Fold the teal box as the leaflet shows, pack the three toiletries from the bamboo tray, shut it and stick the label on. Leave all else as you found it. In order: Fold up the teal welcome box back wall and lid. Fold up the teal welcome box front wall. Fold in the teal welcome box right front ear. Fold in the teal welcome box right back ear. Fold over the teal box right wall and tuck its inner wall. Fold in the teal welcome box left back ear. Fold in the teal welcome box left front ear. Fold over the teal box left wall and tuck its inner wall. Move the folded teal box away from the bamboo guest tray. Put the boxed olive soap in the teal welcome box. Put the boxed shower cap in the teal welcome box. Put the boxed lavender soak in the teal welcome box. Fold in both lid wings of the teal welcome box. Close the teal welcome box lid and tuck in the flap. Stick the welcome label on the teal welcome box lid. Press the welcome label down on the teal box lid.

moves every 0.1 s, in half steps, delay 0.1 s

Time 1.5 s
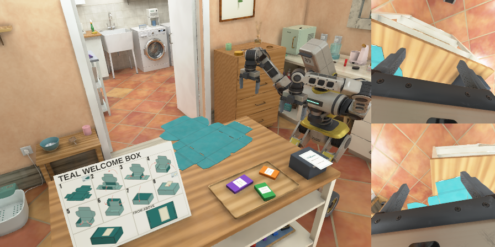C529 R590650614500600500561500421110e619613678 L633661547500600500561500421110e698618519

hold
R500498500 L500496500
R500490500e500490500 L500490500e500490500
R500478500e500478500 L500480500e500478500
R500468500e500466500 L500468500e500466500
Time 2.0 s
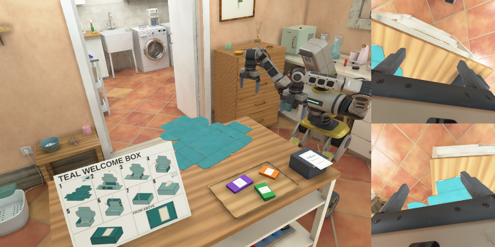C529 R590648614500600500561500421110e619611678 L633658547500600500561500421110e698616519

R500460500e500460500 L500460500e500460500
R500452500e500456498 L500452500e500456502
R500450500e502456498 L500450500e500456502
R500452500e502456498 L500450500e500458502
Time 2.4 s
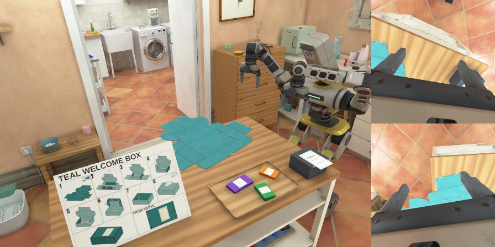C529 R590638614500600500561500421110e619602677 L633649547500600500561500421110e698607519

R500456500e500458498 L500456500e500458500
R500458500e500458500 L500458500e500458500
R500460500e500458502 L500462500e500458500
R500460500e500458500 L500460500e500458500
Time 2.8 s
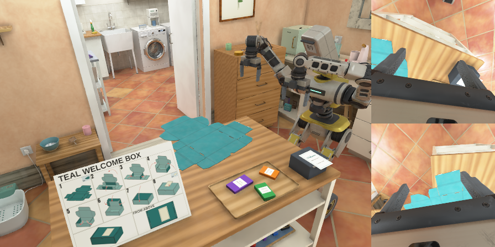C529 R590629614500600500561500421110e619595677 L633640547500600500561500421110e698600519

R500458500e500458500 L500458500e500458500
R500458500e500458500 L500458500e500458500
R500458500e500458500 L500458500e500458500
R500458500e500458500 L500458500e500458500
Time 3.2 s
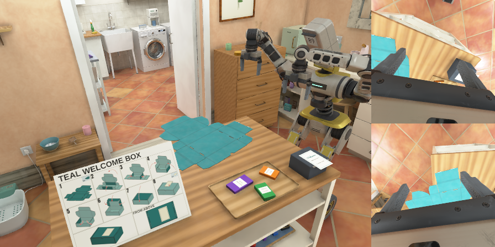C529 R590619614500600500561500421110e619583677 L633630547500600500561500421110e698589519

R500460500e500460500 L500460500e500460500
R500460500e500460500 L500460500e500460500
R500460500e500460500 L500460500e500460500
R500462500e500460500 L500460500e500460500
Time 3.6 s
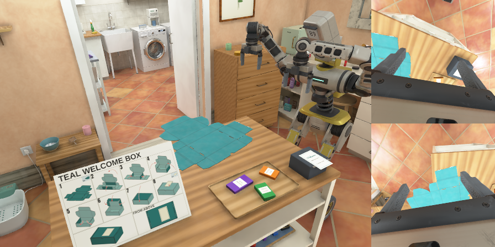C529 R590610614500600500561500421110e619575677 L633621547500600500561500421110e698580519

R500462500e500460500 L500462502e500460500
R500460500e498460500 L500462500e500460500
R500458500e500460500 L500460500e500460500
R500462500e500460500 L500460500e500462498
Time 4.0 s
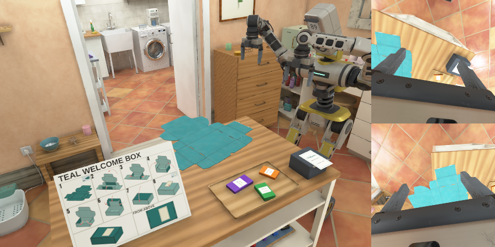C529 R590603614500600500561500421110e619568677 L633614547500600500561500421110e698574519

R500466500e498462502 L500464500e500462498
R500474500e496464504 L500474500e500464496
R500484500e498476504 L500486500e500476496
hold
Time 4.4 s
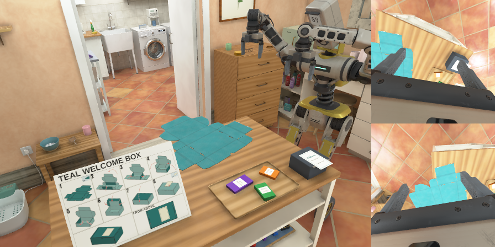C529 R590596614500600500561500421110e619559678 L633607547500600500561500420110e698564519

hold
hold
L500496500
hold
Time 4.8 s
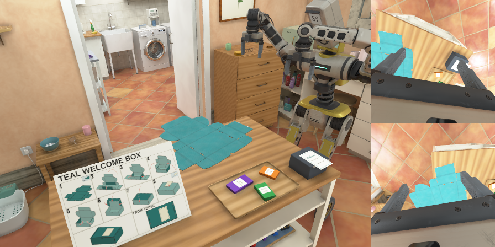C529 R590596614500600500561500421110e619559678 L633607547500600500561500421110e698564519

hold
R500500500498502500500
R502502500494506497500
R504502498489512493500
R504504496485520489500e506506519
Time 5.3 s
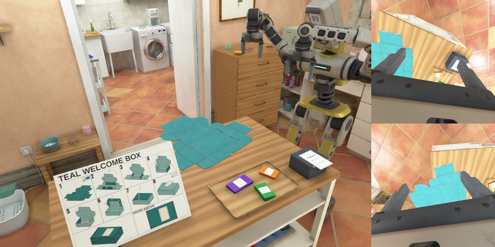C529 R590596614501600497558497419110e618560680 L633607547500600500561500421110e698564519

R507504495479526484500
R509504493474532482500e507512533
R511502489470538475500e509514539
R511498485465544469500e508520543
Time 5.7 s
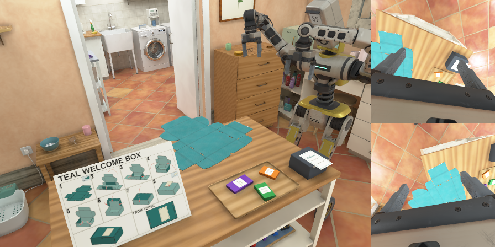C529 R592597613511597479539476411110e620562686 L633607547500600500561500421110e698564519

R510492483461550460500e508528547
R508486481458554452500e508534549
R506478476457558444500e507540551
R500468474456562434500e505548551
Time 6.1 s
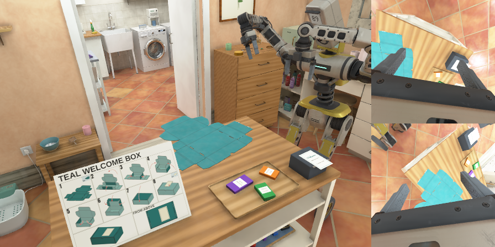C529 R594595608525580445492446417110e622569697 L633607547500600500561500421110e698564519

R492458477455562420500e504554549
R480450480452560407500e500560546
R467446485453556395500e496568544
R457450490454550383500e493574537
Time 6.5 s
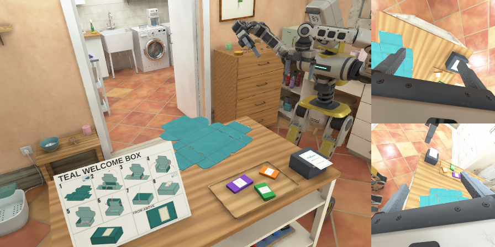C529 R592587604529544415433445449110e622578704 L633607547500600500561500421110e698564519

R444458495455542371500e489578529
R432470498457534360500e486582521
R424492495459522350500e481584512
R423518487464510344500e474582500
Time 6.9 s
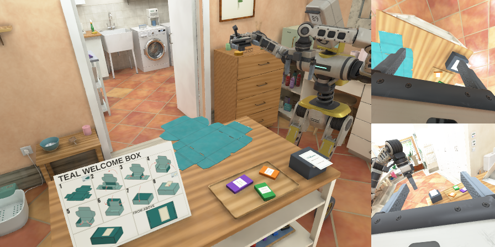C529 R580578603513490401403520485110e620595711 L633607547500600500561500421110e698564519

R428546471468500338500e469578489
R444576451473490335500
R472602429481482332500e463574469 Le500500500
R496618415491478336500e459558460
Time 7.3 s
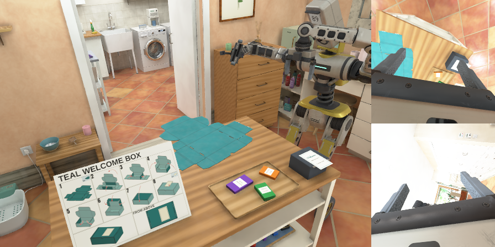C529 R566587597482468407481594472110e614612709 L633607547500600500561500421110e698564519

R507612420503484356500e466538459
R510606437515492377500e469528461
R519598449526496394500e473518465
R534592459531498404500e473508463
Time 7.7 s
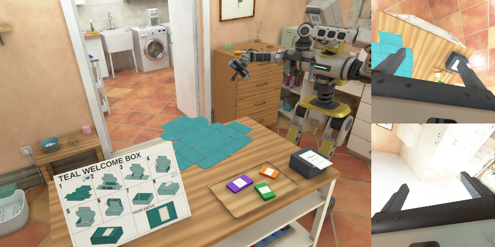C529 R566614579471501404582552476110e605623699 L633607547500600500561500421110e698564519

R551590468536496411500e475500466
R566584478540494417500e475498464
R579576487543492426500e475496462
R589566498546492432500e477494464 L500500500
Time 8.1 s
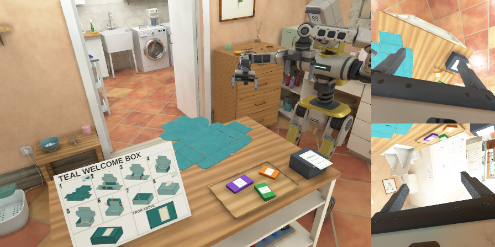C529 R579633573488541409599496485110e599623691 L633607547500600500561500421110e698564519

R593556510550492440500e479490466
R592546522551490446500e479488462
R589536532550490454500e481482464
R583526540550490460500e485482470
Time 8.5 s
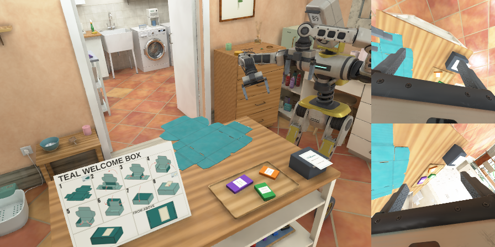C529 R598644576518569430590459482110e595620684 L633607547500600500561500421110e698565519

R574516545549490466500e486482473
R566510548547490472500e487478469
R556506549544490478500e488480473
R546498546540490484500e490482477
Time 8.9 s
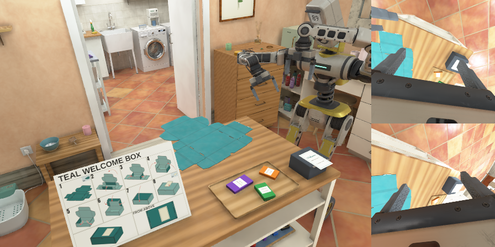C529 R614647585539582459580447471110e593616678 L633607547500600500561500421110e698565519

R536494543535492487500
R530494541531492489500
R523494534525492492500
R518494526521494494500
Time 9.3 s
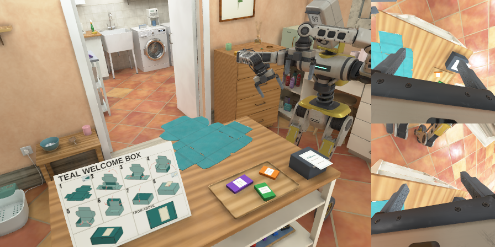C529 R621646594548585480577448463110e592614675 L633607547500600500561500421110e698565519

R512494519514496495500e499486494
R507496513508498497500e500488500
R503498506504500500500e500494500
R502500502502500500500
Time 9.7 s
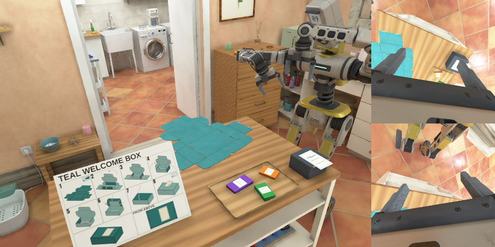C529 R624645598552585491576449460110e591611674 L633607547500600500561500421110e698564519

hold
hold
L481486558541502512500
L462468613584502524500
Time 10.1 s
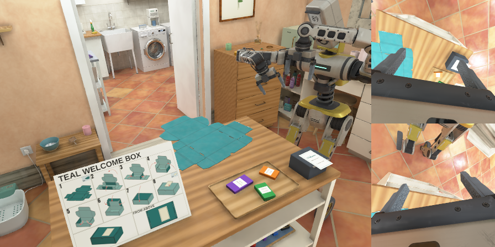C529 R624645598552585492576450459110e591611673 L631606552497599511560511421110e698566517

L453436622602496529500e500556452
L450406608604490531500e502554456
L449374580604482529500e504556458
L446354545602474525500e503558462
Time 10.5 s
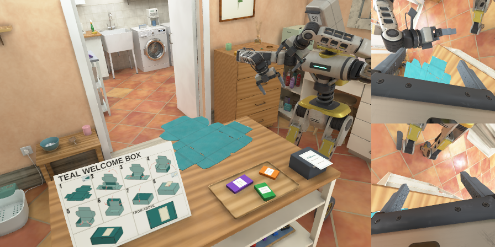C529 R624645598552585492576450459110e591611673 L623591573478570568555566449110e697575510

L442342503601464521500e505556466
L439342466601458515500e509554469
L439352422600454507500e515548471
L436370386594448503500
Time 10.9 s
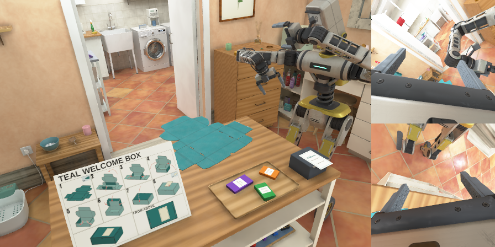C529 R624645598552585492576450459110e591611673 L608555569447499585548582531110e699588502

L431408351581438497500
L429446329565428494500
L436482316549422490500
L451504309537418489500
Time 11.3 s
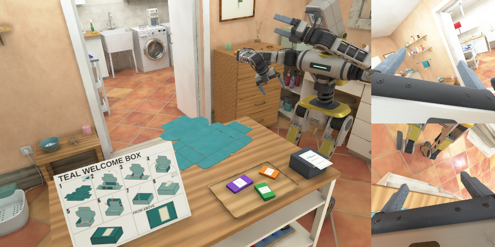C529 R624645598552585492576450459110e591611673 L594542535414470541521552583110e706588499

L476522303531418487500
L498536303532420485500e549414533
L521558309542426480500e541422538
L534582326551436474500
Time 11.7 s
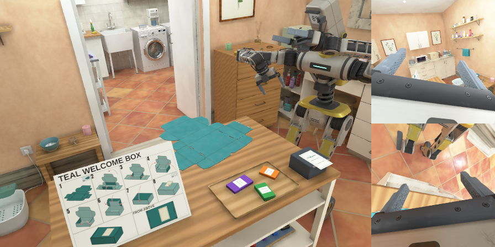C529 R624645598552585492576450459110e591611673 L592550495404478482476530592110e716572504

L541594363555452473500
L541600403555464473500
L543602426553472473500
L543594448547478474500e503468532
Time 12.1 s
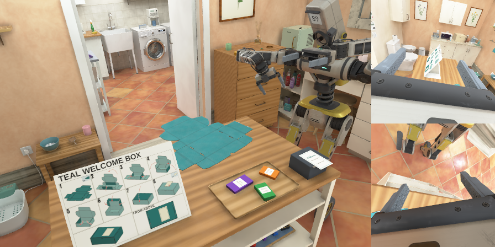C529 R624645598552585492576450459110e591611673 L599568474411506454455504589110e718564510

L541584468540484476500e508494505
L538586479540488476500e512516481
L536584483538488475500e513532465
L525560490526492482500e509530471
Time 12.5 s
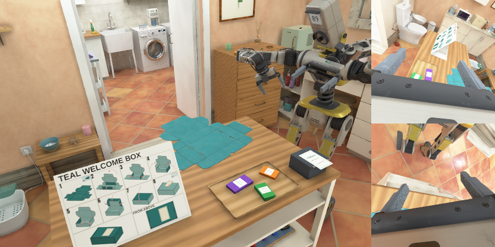C529 R624645598552585492576450459110e591611673 L607586467420536451444487582110e720561512

L510524497511498491500
L502502500
hold
L502504500502500500500
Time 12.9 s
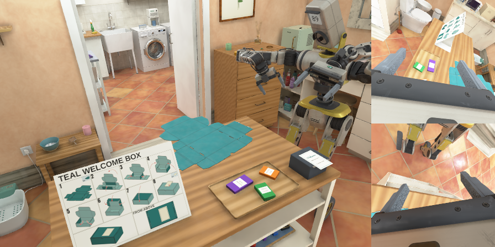C529 R624645598552585492576450459110e591611673 L609592466424544453441484579110e721565508

L528550507524496484500e514530473
L564608520552494463500e525568448
L595634539569498450500e529580444
L607624560573504446500e528564460
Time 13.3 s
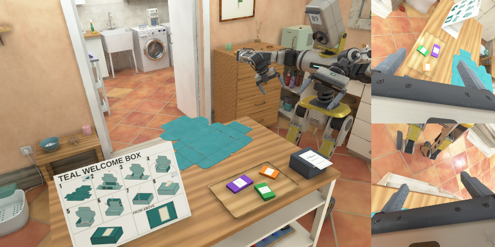C529 R624645598552585492576450459110e591611673 L618607469435567464436476573110e724572503

L617598585573512444500e526542476
L620574597573520446500e524532484
L586542572551518464500e515518491
L537516530524508484500e504508496
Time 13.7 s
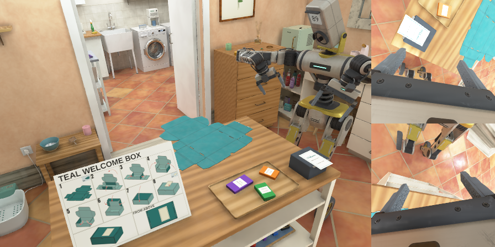C529 R624645598552585492576450459110e591611673 L642626486465593512431466564110e730583497

L507502507
hold
hold
B497500495
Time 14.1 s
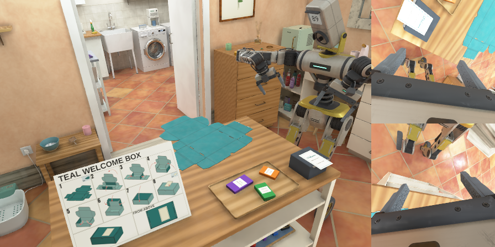C529 R624645598552585492576450459110e591611673 L645626487469594517431466564110e731584496

B492500483
B486500469
R500500504 L500498504 B479501456
B474501445
